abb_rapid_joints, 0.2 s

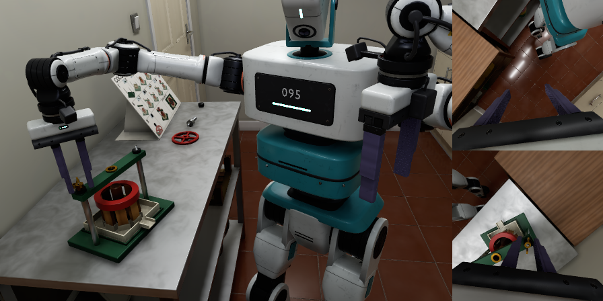R joints 110 49 -100 79 102 -97 -38, 523 -329 205, 0 0 -100, 93 -37 0, 32. L joints 120 64 -77 123 125 -114 -32, 294 265 304, 0 0 -100, -98 18 0, 94. Torso joints 383. Base. Camera 837 409 641, -66 -59 -46, -64 77 -7
T_ROB_R: MoveAbsJ [110.4,48.6,-100.5,79.2,102.2,-97.3,-38.4], vmax, fine, tool0;
T_ROB_R: g_MoveTo 32.4;
T_ROB_L: MoveAbsJ [120.2,63.7,-77.3,122.9,125.4,-114.1,-31.8], vmax, fine, tool0;
T_ROB_L: g_MoveTo 93.8;
Set_torso [382.8];
Set_base [0.0,0.0,0.0];

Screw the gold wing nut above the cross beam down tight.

T_ROB_R: MoveAbsJ [110.3,49.6,-100.4,79.4,102.0,-97.6,-39.1], vmax, fine, tool0;
T_ROB_R: g_MoveTo 29.5;
T_ROB_L: MoveAbsJ [120.3,63.7,-77.3,123.0,125.5,-114.1,-31.7], vmax, fine, tool0;
